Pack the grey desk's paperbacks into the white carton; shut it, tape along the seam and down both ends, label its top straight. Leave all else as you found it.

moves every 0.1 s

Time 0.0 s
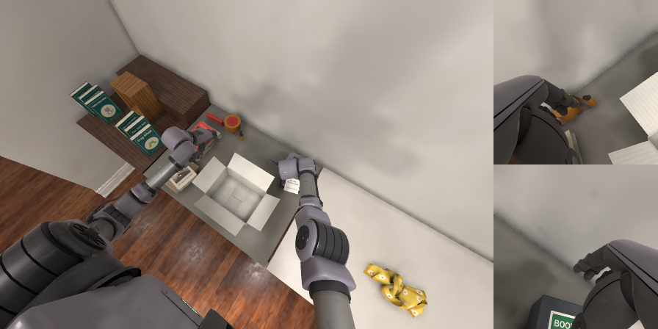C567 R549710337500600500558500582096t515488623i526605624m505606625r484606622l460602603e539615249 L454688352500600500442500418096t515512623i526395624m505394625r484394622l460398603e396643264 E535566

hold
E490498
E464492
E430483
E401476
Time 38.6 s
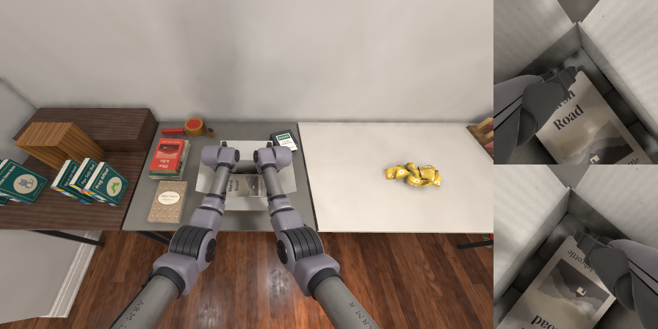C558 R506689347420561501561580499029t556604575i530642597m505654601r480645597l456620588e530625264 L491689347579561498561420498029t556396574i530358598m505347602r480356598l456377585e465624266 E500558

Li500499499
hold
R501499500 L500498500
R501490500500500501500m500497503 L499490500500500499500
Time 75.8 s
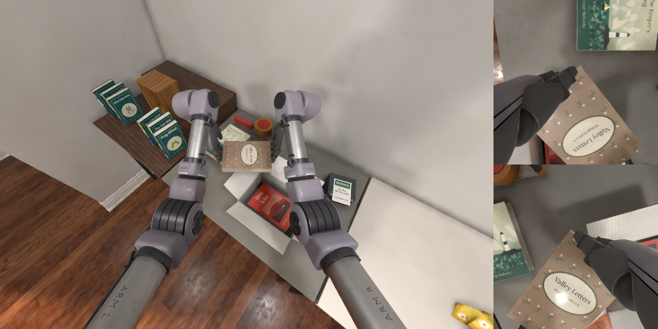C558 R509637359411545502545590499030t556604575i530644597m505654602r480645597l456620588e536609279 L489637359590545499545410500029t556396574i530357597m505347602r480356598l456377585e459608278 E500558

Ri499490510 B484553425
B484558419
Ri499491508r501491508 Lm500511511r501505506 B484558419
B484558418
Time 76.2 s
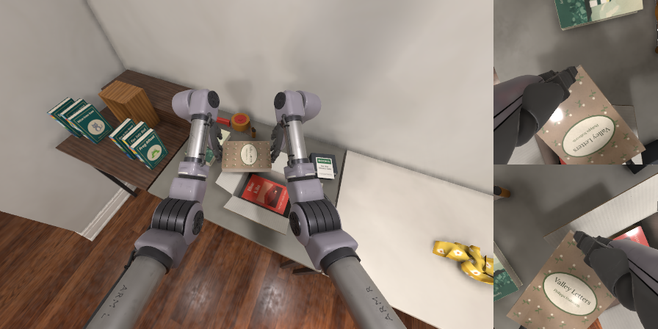C558 R508637359410545502544590499029t556604575i530643597m505653602r480644597l456620588e536609279 L488637359589545499545411500029t556396574i530357597m505347602r480355598l456377585e459608278 E500558

Ri499492508r501492508 B484558419
Lm500511511 B485557421
Rr501493507 Lr501505505 B485553426
Rm500493508r501492508 Lm500510511 B487546435
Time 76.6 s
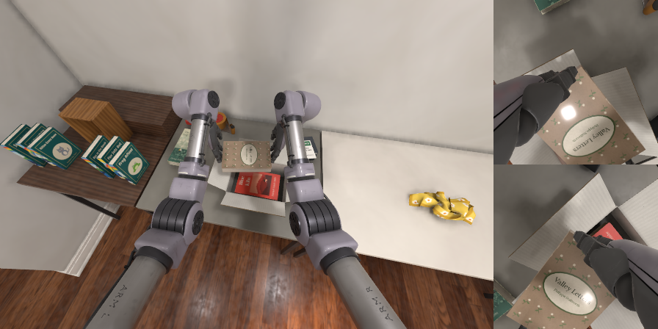C558 R508637359410544502544590499030t556604575i530643597m505654602r480644597l456620588e536609279 L488637359589545499545411500029t556396574i530357597m505347602r480355598l456377585e459608278 E500558

B488540442
B490533452
Rm500493507 Lm500509509 B492524465
Rm500494507 Lm500510510 B494517476
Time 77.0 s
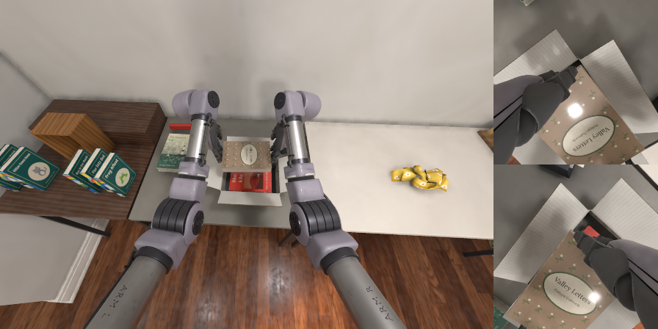C558 R508637359410544502544590499030t556604575i530643597m505654602r480644597l456620588e536609277 L489637359590545499545410500030t556396574i530357597m505346602r480355597l456377585e459608278 E500558

Rm500493507 B497508488
Rr501493509 Lm500509509
Rm500494506
Rm500493508
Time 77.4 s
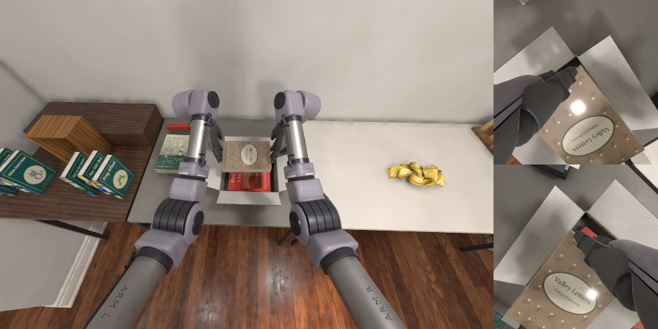C558 R508637359410545502545590499030t556604575i530643597m505654601r480645597l456621588e536609277 L489637359590544499544410500030t556396574i530357597m505346602r480355597l456377585e459608278 E500558

Rr501494506 Lm500510510
Rm500492508r501494507
Rm500494506
Rr501494506l500500499
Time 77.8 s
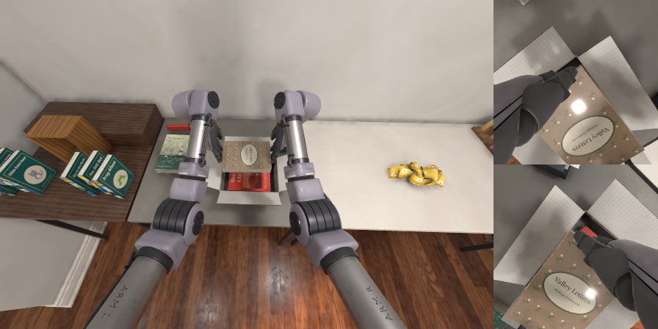C558 R508637359410544502544590499030t556604575i530644597m505654601r480645597l456621587e536608277 L489637359590544499544410500030t556396574i530357597m505346602r480355597l456377585e459608278 E500558

Ri499491509m500492508r501493508 Li499506508
Rr501492508
Rl499503496
R492501499r501494506 L511502498i499509509r501506507
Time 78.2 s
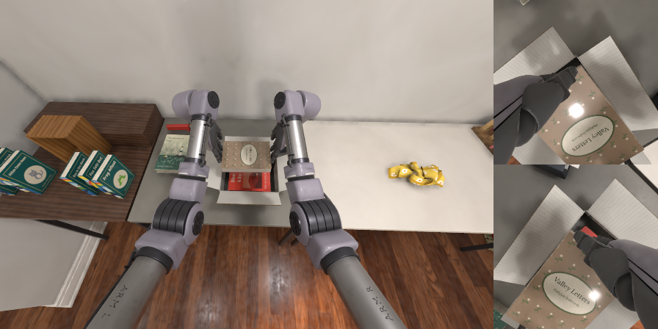C558 R508637359410545501545590499029t556604575i530643597m505653602r480644598l456619589e536608277 L489637359590545499545410499030t556396574i530356597m505346601r480355597l456377585e459608278 E500558

R496510496r501494505 L515511496500502495500i499510510m500511510
R500520493501502506500 L518520494
R502527490 L519527492500503494500i499507507
R500531489500502505500r501493506 L517531490i499506506m500510510
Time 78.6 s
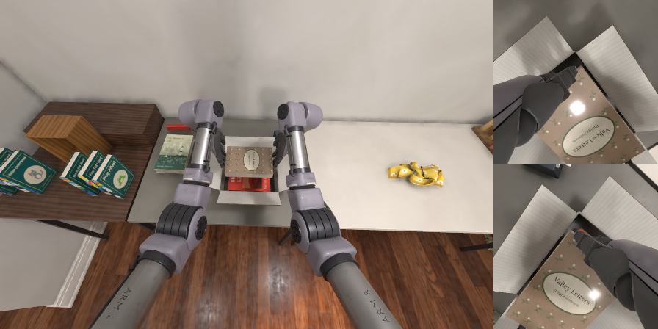C558 R511644357410544503544590498029t556604575i530643597m505653602r480644598l456620588e537615274 L491644358589545497545410498028t556396574i530358598m505348603r480356599l456377585e460611276 E500558

R496530489r501493507 L513531488m500509509r501504505
R492531490500500504500r501492507 L511531489500501496500r501504504
R489531492500500502500r501493507 L511531492500500498500i499506506r501506506
R487529496500500499500 L513529496500500501500r501509508
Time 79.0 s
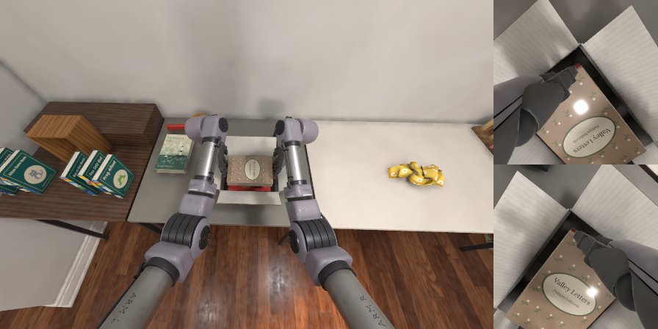C558 R512659353412547504547588498029t556604575i530642598m505653603r480643598l456620588e537622269 L492658353589546496546411498028t556396574i530358598m505348603r480357600l456377585e461617272 E500558

R485528499500500498500r501494507 L515529498500500502500i499505505r501504503
R484527500500500498500i499493507m500494507 L516528499500500503500r500503502
R485524499500500498500 L516524499500500502500r500502501
R485520500500500499500m500494506r501494507 L515519499501500501500i500504504m500507507r500503501
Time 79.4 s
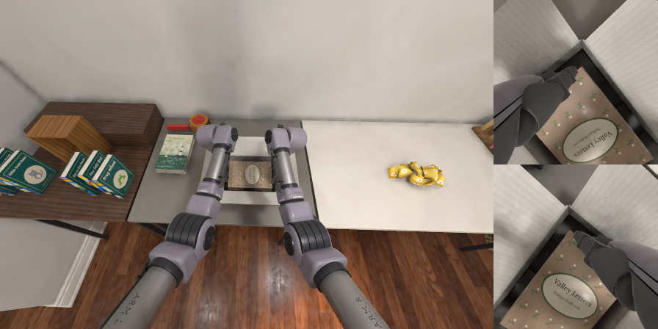C558 R510670352416555504555584498029t556604575i530643597m505653602r480645597l456620588e534622268 L494670353583555495555416498028t556396574i530358598m505349604r480357600l456377585e464616272 E500558

R486515500500500500500m500494506r501494507 L513515500501500500500r500503501
R488511500500500501500 L512511499m500507507r501503501
L511505499500499497500r501504503
R492501500r501495506 L509501499m500507508r500501501
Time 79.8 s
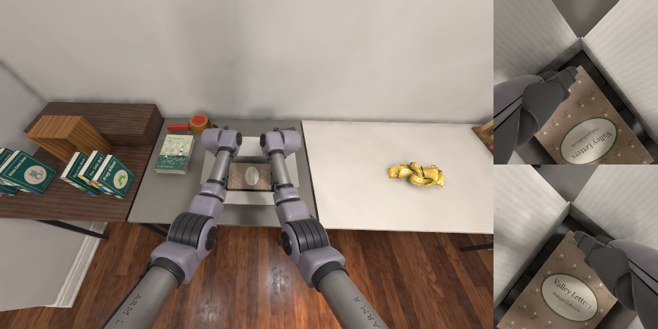C558 R509674352419558503558581497029t556604575i530643597m505653603r480645598l456620588e532621268 L495674353581558497558419497030t556396574i530356596m505347602r480355596l456377585e466616272 E500558

R497500499 L504500499r500501500
R502500499i499492508m500495505r501495505 L499500499i499506507
R505500499m500496504 L495500500m500506507r500500501
R505500500i499494506m500498502 L495500500m500506506r500500502
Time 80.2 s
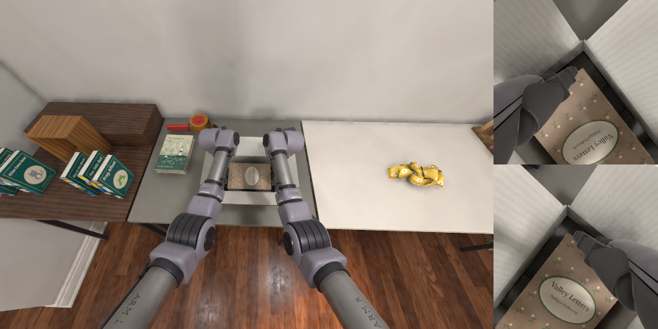C558 R511673352417556503556583498025t556604575i530639601m505649607r480641602l456620588e533622268 L493673353582557497556418497027t556396574i530359600m505350606r480355596l456377585e465617272 E500558

R503499500i499496504 L497500499m500506505r500500502
Ri500498503m500501499r501498501 Li500503503m500504503r500500501
Ri500498502r500501499 Lm500504503
Rm500502498 L501499500i500500499m500502501
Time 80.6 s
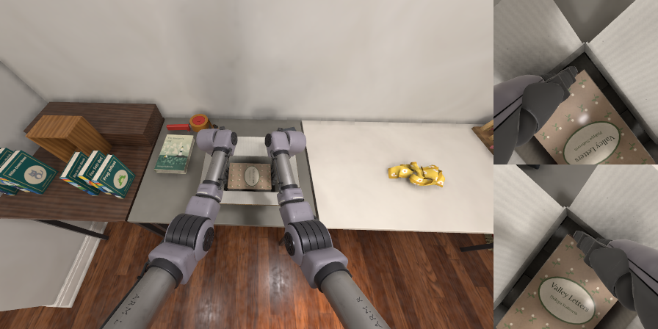C558 R512673352417555504555583498025t556604575i530639602m505649607r480641602l456620588e534622268 L493673353583556497556417497025t556396574i530361602m505352608r480355597l456377585e464617271 E500558

Rm500503497r500504496 Li500499499m500501501
Ri500499501m500504496 Lm500499499
Ri500500501m500504495r500503497 Li500498498m500498498
Ri500501500m500504496 Li500498497
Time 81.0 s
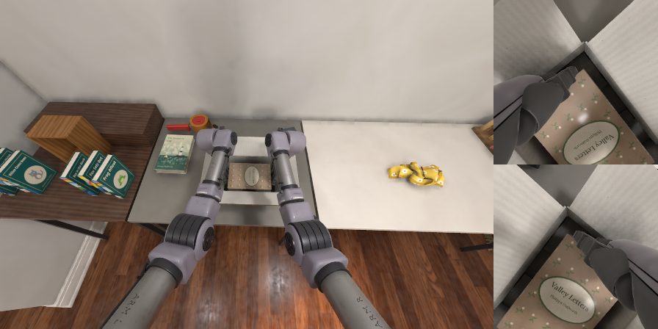C558 R511673352416555504555584498027t556604575i530640601m505652604r480644598l456620588e534622268 L493673353583555497555416497027t556396574i530359599m505350606r480355597l456377585e464617271 E500558

Ri500499501m500504496 Li500498497m500498498
Ri500500499 Li500498498m500497497
R501497500500500501500m500499500 L499497500500500499500
R503490500500500503500i500503496 L496490500500500497500m500498498
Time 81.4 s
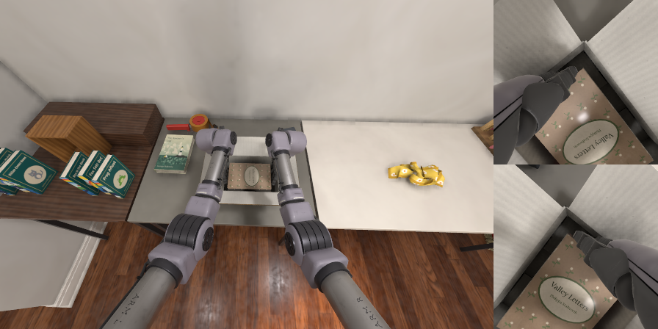C558 R512672352416554504554584498028t556604575i530640600m505654602r480645598l456620588e534622268 L493672353584554497554416498029t556396574i530357597m505347603r480355597l456377585e464617271 E500558

R506481500500500506500m500499501 L494481500500500495500
R509471500500500508500i500502498m500499500 L492471500500500492500
R511463501500500509500i500501499m500499500 L491463502499500490500
R509459503500500509500 L490459504499501491500
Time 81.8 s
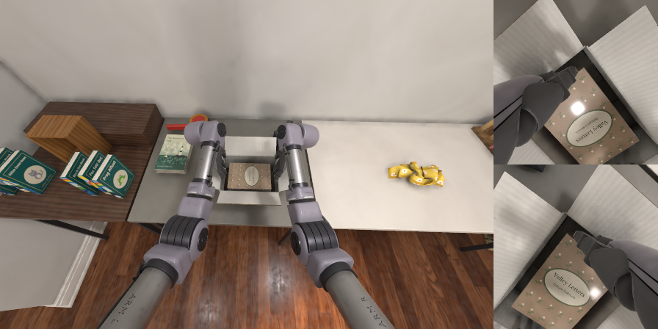C558 R515660352411545504545589498027t556604575i530643597m505649608r480645598l456620588e538623268 L490660353590544497544410499029t556396574i530357597m505347602r480355597l456377585e460619271 E500558

R508456507500500507500m500504495 L492456508500501493500
R504456512 L497456512
R502458515 L500459515
R500464515 L501464515
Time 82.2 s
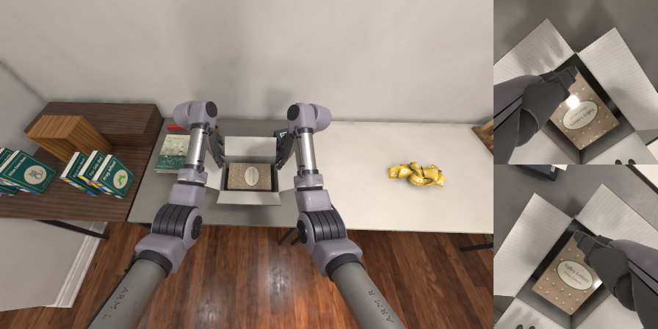C558 R517642357409541504541591498028t556604575i530643597m505650606r480645598l456621588e542617273 L488642358591540496540409498029t556396574i530357597m505347602r480355597l456377585e457612276 E500558

R500473511 L500473511
R500487505 L500486504
hold
R500500499
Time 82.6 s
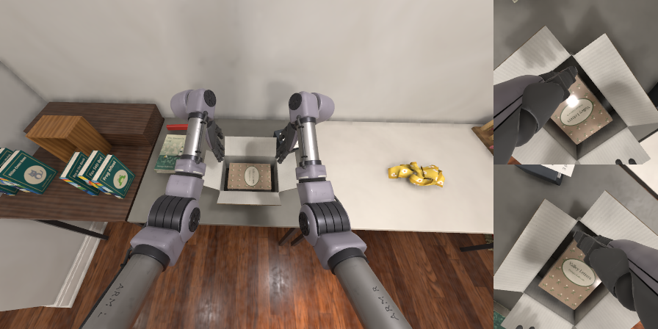C558 R517637359409541504541591498028t556604575i530643597m505650606r480645598l456621588e542611277 L489637360591540496540409498029t556396574i530357597m505347602r480355597l456377585e457606279 E500558

hold
R504497500501500502500 L496497501500500498500
R514493500502500507500 L486491501501499493500
R525486499503500512500 L475484500502499488500
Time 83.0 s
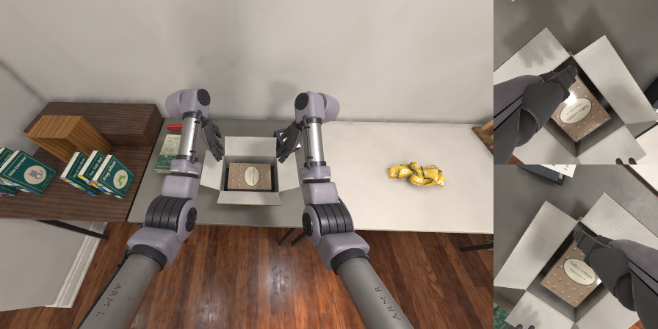C558 R520635359406535505535594500028t556604575i530643597m505650606r480645598l456621588e544612276 L485634361594535497535406498029t556396574i530357597m505347602r480355597l456377585e455607279 E500558

R535477496504499516500 L466476497503500484500
R539476491506498517500 L462475493504502482500
R541483487507497517500 L458482489506504482500
R539497482507496517500 L459496485506505483500
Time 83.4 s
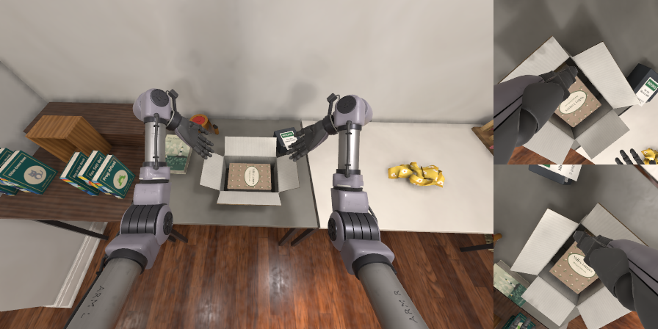C558 R535626355401513504513599508028t556604575i530643597m505650606r480645598l456621588e561618273 L470625357599512495512401491029t556396574i530357597m505347602r480355597l456377585e439613278 E500558

R539508481508495517500 L459509484507505483500
R539518480508496516500 L460519484507504483500
R541526479509498515500 L458528482508502484500
R538532479509499514500 L460533482508500486500
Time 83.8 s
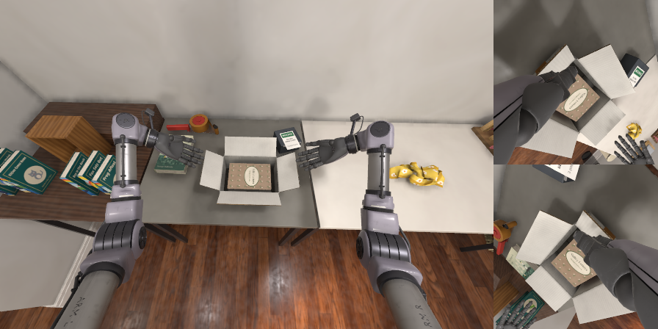C558 R551633346400491500491597521028t556604575i530643597m505650606r480645598l456621588e580625262 L453633351599490491489403481029t556396574i530357597m505347602r480355597l456377585e421621270 E500558

R529535483507500510500 L469537485507499490500
R519538490504501506500 L480539491504499494500
R507539496502501503500 L493540496502500497500
R496535500 L505535499
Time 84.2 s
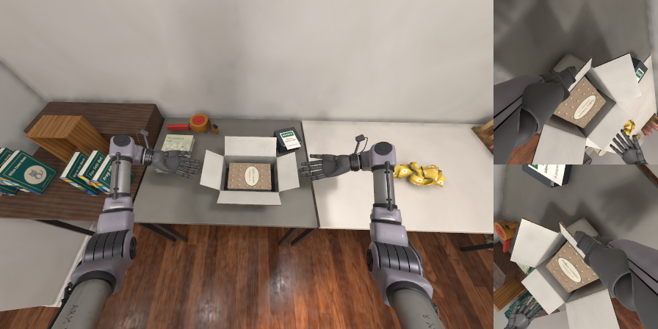C558 R557648342402482500483595527028t556604575i530643597m505650606r480645598l456621588e586629255 L447648347598482491480405475029t556396574i530357597m505347602r480355597l456377585e414625264 E500558

R482520501 L519519500
R473500501 L527500500
R471483501 L528483499
R472474501 L528474499
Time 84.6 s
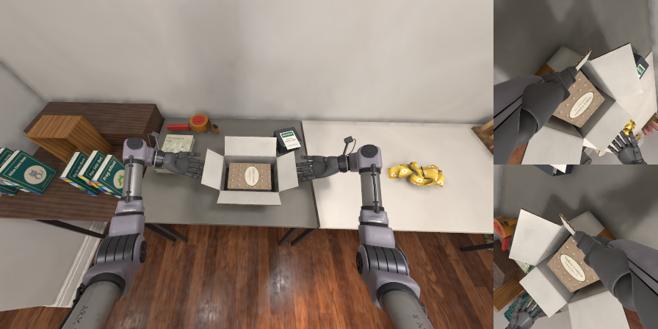C558 R547647343402483500483595526028t556604575i530643597m505650606r480645598l456621588e581632254 L457647347598483491481405475030t556396574i530356596m505347602r480355597l456377585e420629263 E500558

R469475501 L531475500
R465482501m500502497 L536482500
R461490502m500502498 L539490499i500502502
R461499502m500502497 L539500499m500502502
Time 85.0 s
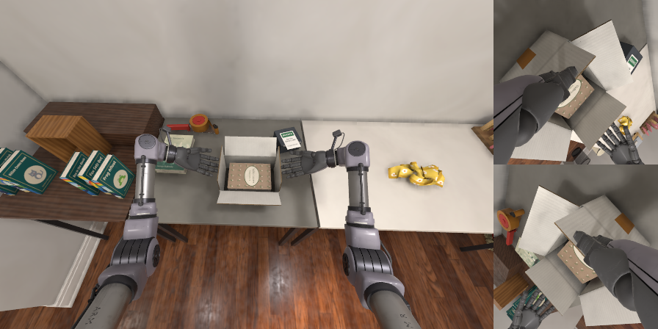C558 R533641344401483500484595526030t556604575i530643597m505654602r480645598l456621588e573635254 L471641346598484491482405476030t556396574i530357597m505344599r480355597l456377585e427632261 E500558

R461510501 L539510499
R465518501m500501498l500500499 L535518499m500504504
R472523501m500500498 L528523499
R480524500m500500498l500500499 L520524499
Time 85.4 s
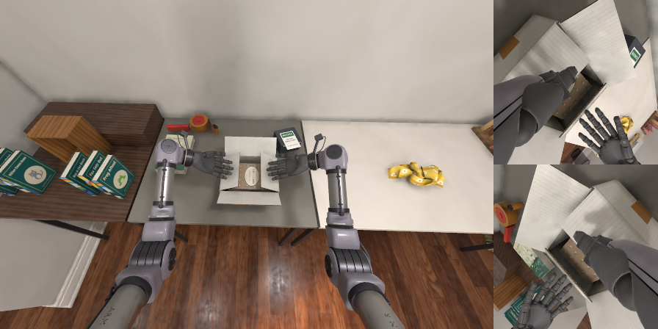C558 R520648344401484500484595527029t556604575i530643597m505653603r480645598l456619590e562638254 L483648346598484491482405475029t556396574i530357597m505347602r480355597l456377585e437635260 E500558

R488524499m500501497l499503496 L513524499m500502503
R494517499m500502496 L506517498m500501502
R500502499m500503494 L500501499
R505487499m500504492r500500499 L494487500m500499500
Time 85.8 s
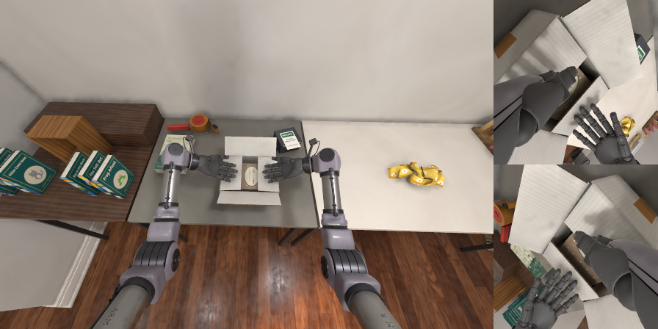C558 R518651344401483500483595527028t556604575i530643597m505652605r480645598l456620588e560639254 L485651346598483491481405475028t556396574i530357597m505350605r480356598l456377585e439635260 E500558

R512479499m500505491 L488479500m500499499
R518476500m500505490 L482476500m500499499
R524477500m500506490 L477477500
R526482498500500499500m500502496 L475482502500500501500m500499499
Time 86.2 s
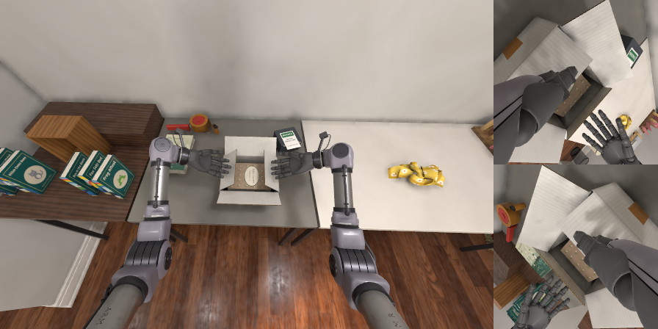C558 R525643344401483500483595526031t556604575i530643597m505657594r480645597l456620588e565637254 L479643346598483491481405475028t556396574i530357597m505349605r480355598l456377585e435635261 E500558

R523491494501501495500m500498504 L477491504501498505500m500497497
R518503490502503491500m500496508r500500501 L482502507502497509500
R512514486502504487500m500496508 L487514508503496513500
R508519484502504486500m500499503 L491519509503496514500
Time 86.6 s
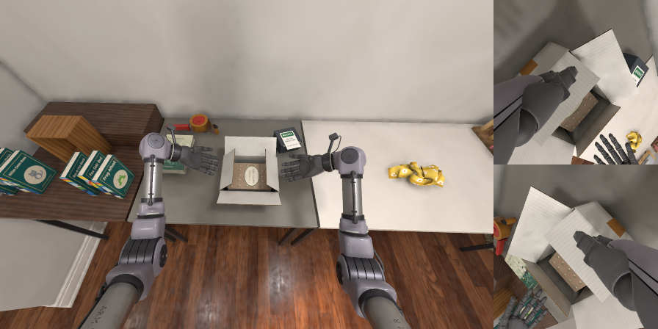C558 R532644340400495503496596528030t556604575i530643597m505655600r480645597l456620588e570640250 L471644349600495494493404472029t556396574i530357597m505346602r480355598l456377585e432633262 E500558

R505518486502504487500m500499502 L495519508503496513500
R504515490502503490500 L497515507503497511500
R502508495501501494500 L499508504
hold
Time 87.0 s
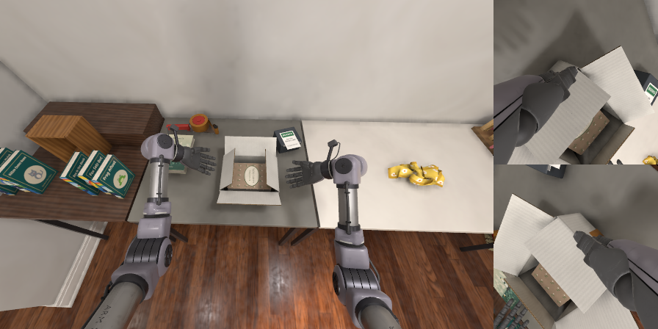C558 R534651336401509508511595530030t556604575i530643597m505654602r480645598l456620588e567644245 L470650351600509498508405469029t556396574i530357597m505346602r480355598l456377585e435633262 E500558

R500499500500500500500
hold
R500500500
R499504501 L501504500
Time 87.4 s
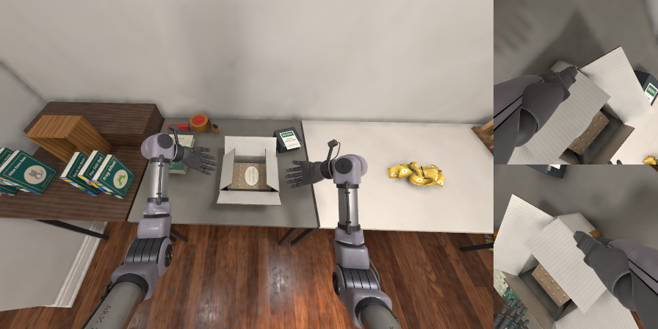C558 R534650336401509508511595530030t556604575i530643597m505654602r480645598l456620588e567644245 L470650352600509499508405469029t556396574i530357597m505346602r480355598l456377585e435633262 E500558

R496513501 L503513500
R493523500 L506523500
R491531500 L508531499
R489531500 L510531499
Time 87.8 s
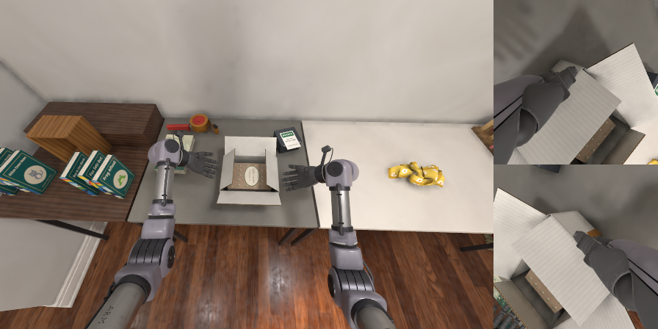C558 R531660337401509507511595530030t556604575i530643597m505654602r480645598l456620588e564645243 L472660351600509498508405469029t556396574i530357597m505346602r480355598l456377585e437634261 E500558

R487523500 L512523500
R486514499 L513513500
R488506496500502499500 L511506501500502500500
R490503492500505500500 L509503501500504500500m500504503
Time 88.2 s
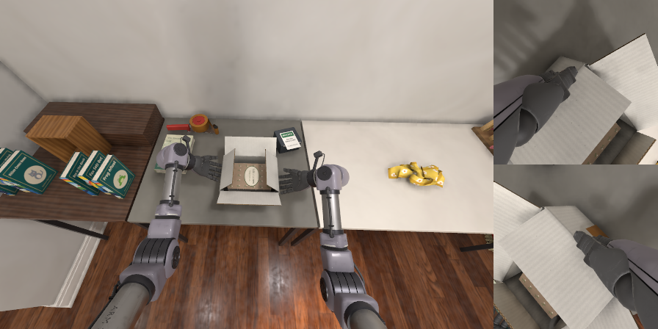C558 R527665336401510509513594531031t556604575i530643597m505656599r480645597l456620588e559647242 L476665352599510497509405469031t556396574i530357597m505344599r480355597l456377585e440634261 E500558

R491501487500506501500r500500499 L507501502500506500500m500504504
R491501483499507502500m500497504 L506500502500508499500m500503503
R491500482499507502500m500496505r500499502 L506499502500509498500
R491500483499507502500r500499502 L505499501500508498500
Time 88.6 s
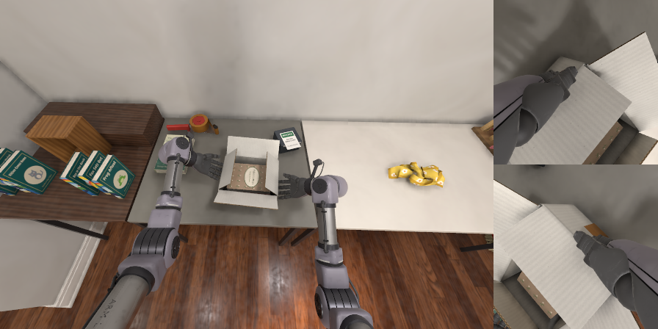C558 R524666330403512519517594530032t556604575i530644596m505657598r480647595l456620588e555651233 L477666352599512488507406468031t556396574i530356596m505344599r480355597l456377585e440629267 E500558

R492500485499506503500i500499502m500494507r500498503 L506499501500507498500m500504504
R496499488499505503500m500493508r500498502 L503499501500506497500m500504505
R504497492i500498502 L496497502i500501502r500501501
R511491494i500499501m500493507r500499501 L489491502m500505507
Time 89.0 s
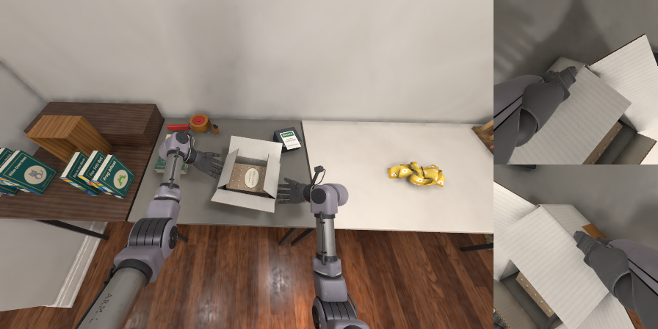C558 R525665326404511525518594528029t556604575i530642598m505653603r480643600l456620588e553653227 L476665353598510482504405468030t556396574i530357597m505346601r480355597l456377585e440623272 E500558

R515479495i500500499r500501499 L486479504m500505506
R515467496m500500501r500503496 L485466504i500500499m500502502
R513457498m500503497 L487457504i500500499m500499498
R511453498m500504496 L488453503m500497497
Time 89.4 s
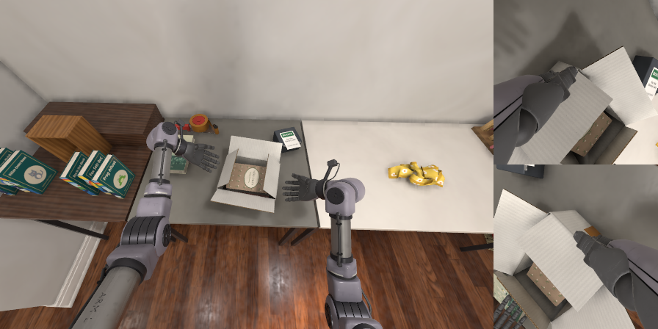C558 R530653325404510525517595528028t556604575i530643597m505651605r480643600l456620588e561653228 L471653354598510482503405467028t556396574i530357597m505349604r480356598l456377585e436621272 E500558

R509458498r500503496 L492457502
R507466498r500503496 L493466501
R503483499 L496483500
hold
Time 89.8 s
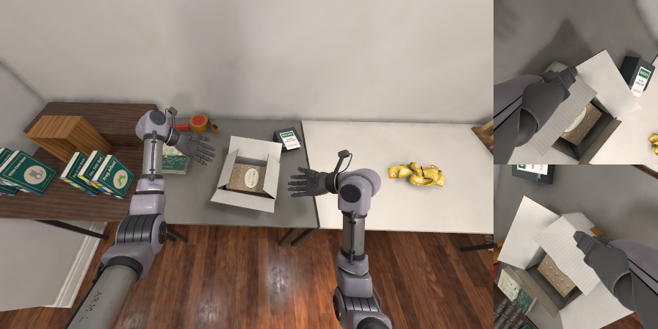C558 R533640324404510525517595528029t556604575i530643597m505654602r480642601l456620588e567650231 L468640355598509482503406467029t556396574i530357597m505346602r480356598l456377585e434620273 E500558

hold
hold
Rt502499500l500500499
Rt519484508i500498502m500498501
Rt528448526i499494505m500493504r500501498
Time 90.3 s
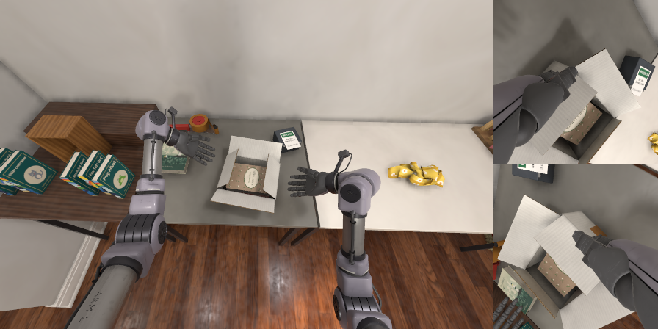C558 R533640324404509525516595528032t561601576i530642597m505653602r480642601l456619589e567650231 L468640355598509481503405467029t556396574i530357597m505346602r480356598l456377585e434620273 E500558

Rt508410539i499492506m500488503r500496500l499503497
Rt462388532i499492505m500484501r501491503l499504495
Rt438410512m500491499r501493501l499504495
Rt450443492m500496498r500499497l499504495
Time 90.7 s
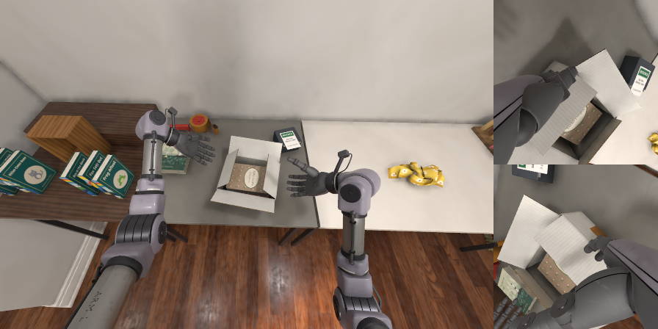C558 R533640324404509525516595528096t544487619i529633604m505636606r481634604l456620588e567650231 L468640355598509481503405467029t556396574i530357597m505346602r480356598l456377585e434620273 E500558

Rt474475488m500497499r500499498
Rt488483490m500497500l499504495
hold
hold
